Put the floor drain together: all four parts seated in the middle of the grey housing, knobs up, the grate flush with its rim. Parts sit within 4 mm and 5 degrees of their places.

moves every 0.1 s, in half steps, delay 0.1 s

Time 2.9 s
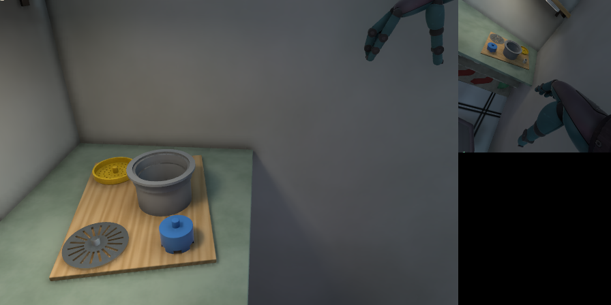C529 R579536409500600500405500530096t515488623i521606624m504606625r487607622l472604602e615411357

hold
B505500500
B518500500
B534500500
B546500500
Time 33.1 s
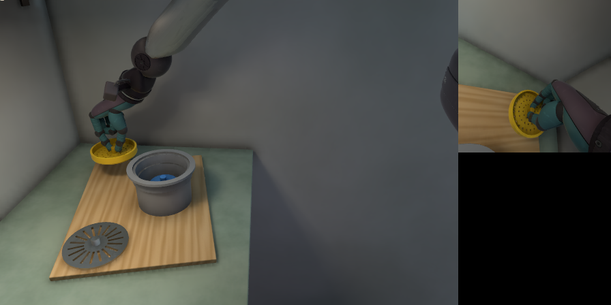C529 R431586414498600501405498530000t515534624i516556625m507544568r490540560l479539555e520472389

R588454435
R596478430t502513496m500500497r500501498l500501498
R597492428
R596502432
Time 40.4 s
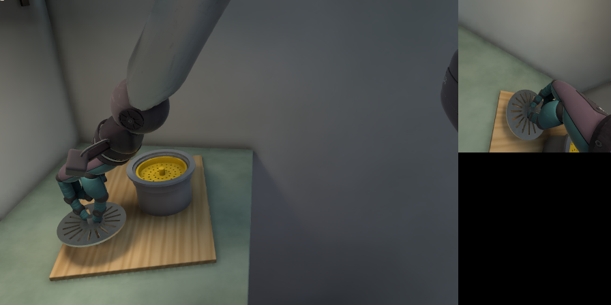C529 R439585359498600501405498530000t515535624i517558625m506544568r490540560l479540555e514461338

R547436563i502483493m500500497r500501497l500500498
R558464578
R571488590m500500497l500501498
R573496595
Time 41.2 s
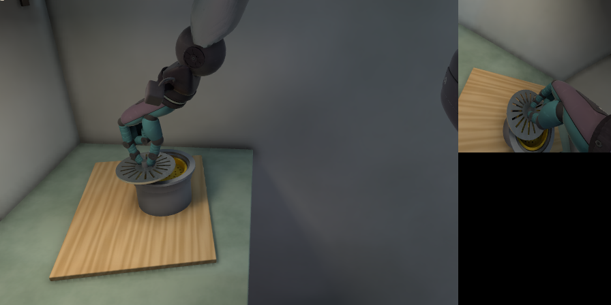C529 R459578387498600501405498530001t515535624i516558625m507545564r490542557l478541551e524448368

R524504530
R512502514
hold
hold
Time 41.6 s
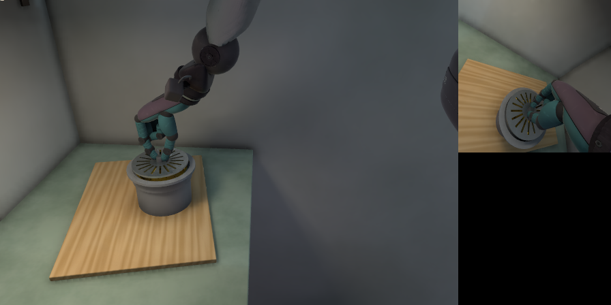C529 R462579390498600500405498530001t515535624i516558625m507545563r490542556l478542551e525448372

hold
R504498502
R506500502503500503500
R506504502
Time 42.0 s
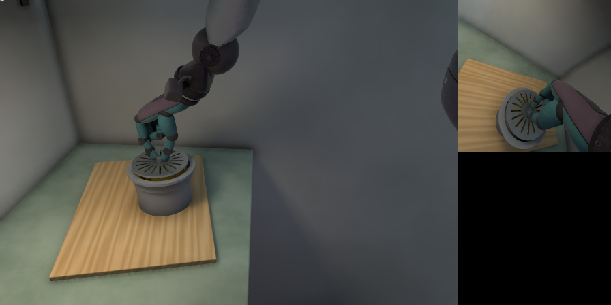C529 R462580390498600501405498530001t515535624i516558625m507545563r490542556l478542551e525448372

R504508500
R503510499
R503512499
R504508502
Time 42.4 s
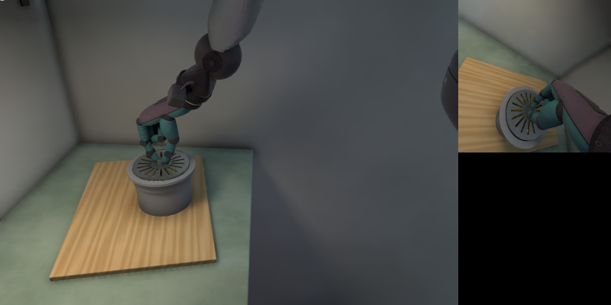C529 R462581390497600502405497530001t515535624i516558625m507545563r490542556l478542551e524449371

hold
R502496501
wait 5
R504498502t502513496i502487495
Rt501505499i501495499
Rt500499500i500501500
Rt500497500i500503500
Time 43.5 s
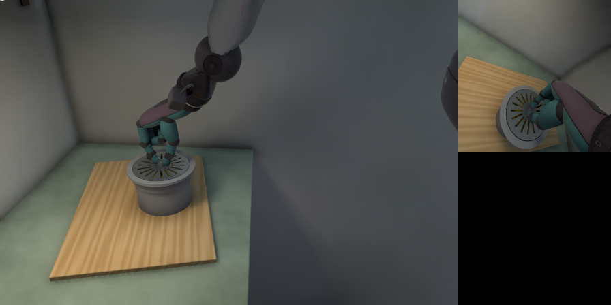C529 R462582391497600502405497530002t515534624i516558625m507545563r490542556l478542551e523450372

R503498499t500495500i499504500
Rt500495500i499506500m500500502r500498503l500499501
Rm500499507r500498506l501498505
Rm500499505r500498506l500498504
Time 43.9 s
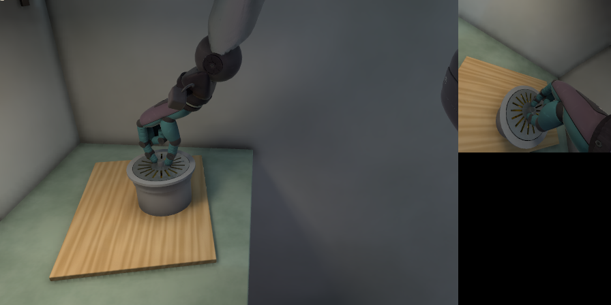C529 R462582390497600502405497530010t515529624i515564625m507545564r490541557l478541551e523450372

Rm500498505r500500503l501498506
R502498501m500498504r500500502
R502494501t500495500i500504500r500500502l501499504
R502476501t500484500i500516500m500500502r500500502
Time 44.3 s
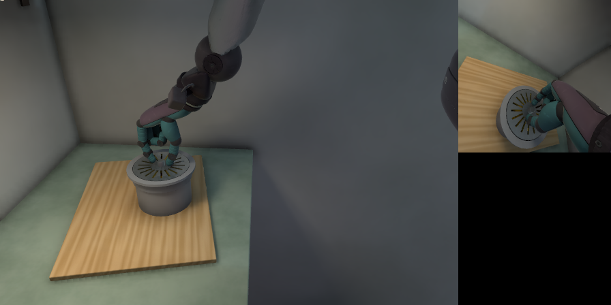C529 R462582390497600502405497530011t515528624i515566626m507542571r490540563l479539558e523450371

R504454500t500473500i500527500m500501502r500500502l500500501
R514428497t500466499i500533498m500502503r500500502
R525414493t500474498i500524498
R544420488
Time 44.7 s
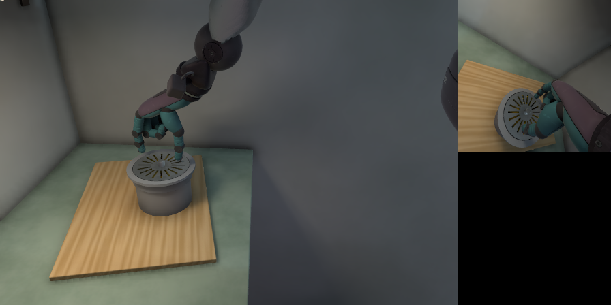C529 R463576390497600502405497530051t515502625i515593626m507543573r490540565l479539559e527445371

R560438482
R564464481
R554482484
R534494490
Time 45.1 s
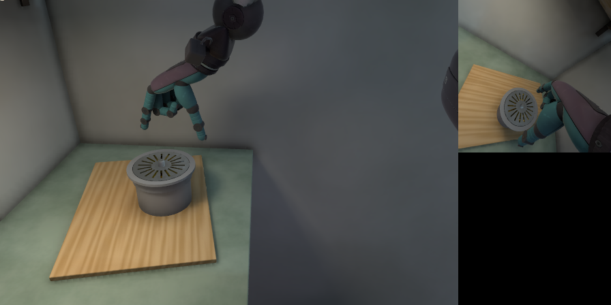C529 R472564387497600502405496530072t515488623i515606624m507544575r490540566l478539559e537433368

hold
R507498499
hold
hold
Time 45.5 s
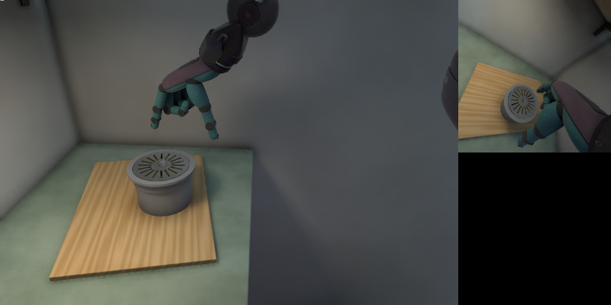C529 R475563386497600502405497530072t515488623i515606624m507544575r490540566l478539559e538432367

hold
hold
hold
hold
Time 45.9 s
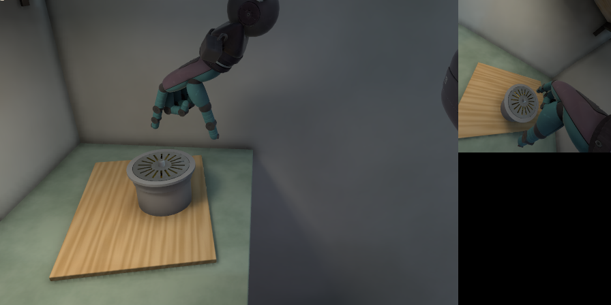C529 R475563386497600502405497530072t515488623i515606624m507544575r490540566l478539559e538432367

hold
hold
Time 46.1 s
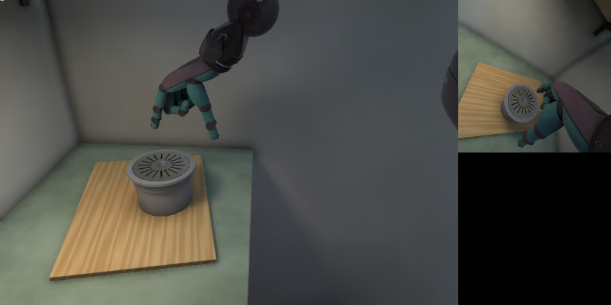C529 R475563386497600502405497530072t515488623i515606624m507544575r490540566l478539559e538432367

hold
hold
hold
hold
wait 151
done
